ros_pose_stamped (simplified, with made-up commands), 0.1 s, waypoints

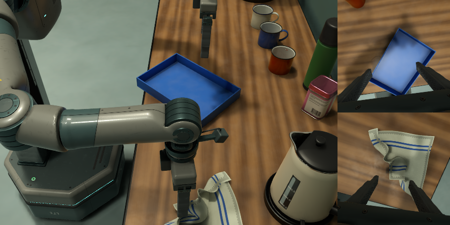R 618 -618 887, 0 0 -100, 18 -98 0, 88. L 666 -113 995, 0 0 -100, 0 -100 0, 128. Camera 633 -1077 1624, -6 71 -70, 100 8 0
right_pose: {position: {x: 0.6184, y: -0.6177, z: 0.8867}, orientation: {x: -0.996, y: -0.090, z: -0.001, w: 0.000}}
right_gripper: {position: 0.0880}
left_pose: {position: {x: 0.6661, y: -0.1130, z: 0.9950}, orientation: {x: -1.000, y: -0.001, z: 0.001, w: 0.001}}
left_gripper: {position: 0.1280}

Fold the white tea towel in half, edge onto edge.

right_pose: {position: {x: 0.6138, y: -0.6153, z: 0.8522}, orientation: {x: -0.995, y: -0.097, z: -0.001, w: 0.004}}
right_gripper: {position: 0.0334}
left_pose: {position: {x: 0.6658, y: -0.1129, z: 0.9951}, orientation: {x: -1.000, y: -0.001, z: 0.001, w: 0.000}}
